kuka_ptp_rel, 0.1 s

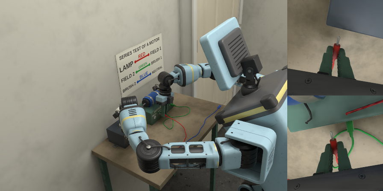R joints 134 10 -93 69 -77 83 -121, 603 5 65, 0 17 -99, -1 -99 -17, 11. L joints 124 41 -77 84 87 -102 42, 602 271 65, 0 0 -100, 0 -100 0, 11. Torso joints 257. Base. Camera -124 1005 872, 57 -66 -48, -79 -61 -10

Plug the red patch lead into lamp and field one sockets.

R: PTP_REL {A1 -0.60, A2 -1.24, A3 -0.17, A4 -1.82, A5 -0.28, A6 -0.30, A7 -0.62}
R: GRIP(0.0)
L: PTP_REL {A1 -0.56, A2 -0.73, A3 -0.05, A4 -0.75, A5 -0.36, A6 0.65, A7 -0.18}
L: GRIP(0.0)
